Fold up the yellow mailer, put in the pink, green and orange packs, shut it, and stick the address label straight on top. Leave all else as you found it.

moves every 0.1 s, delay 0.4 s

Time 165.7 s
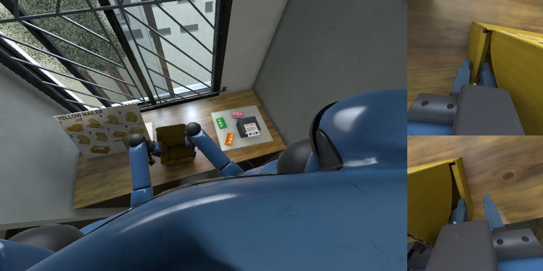C562 R483700332499600500598501517031e536650273 L432705325525597505595475516021e437650245

L500500501500500500490
L499500501500500500490
L499500501500500500490
hold
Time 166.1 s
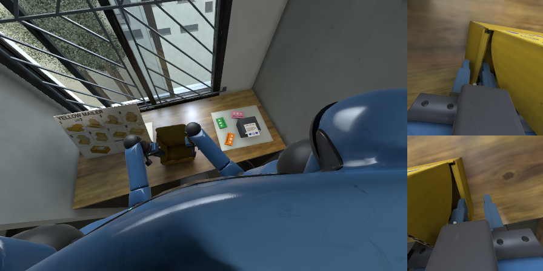C562 R483700332499600500598501517031e536650273 L432705325535593506592464516021e436650245

L500500501500500500491
L501500501500500500492
L500501500499500503492
L500501500498500508492
L500501500497499512500
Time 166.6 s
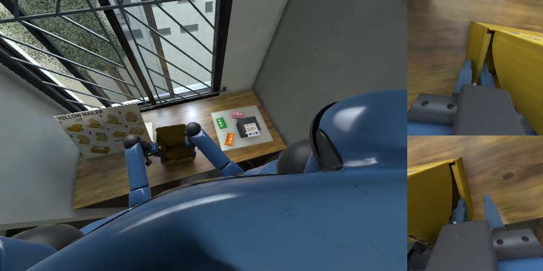C562 R483700332499600500599501517031e536650273 L432705325535594506592465516016e436650245

L500502500497500514493
L500503500497500514494
L500504500497500514495
L500504501498500511495
